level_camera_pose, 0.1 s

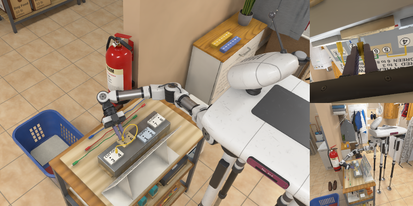R -89 1256 873, 47 40 -79, 86 1 52, 12. Base. Camera 2175, 5 75 66, 100 -6 0
R478814468547540421586501552012 B500500500

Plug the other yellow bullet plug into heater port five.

R478815468547540421586501551000
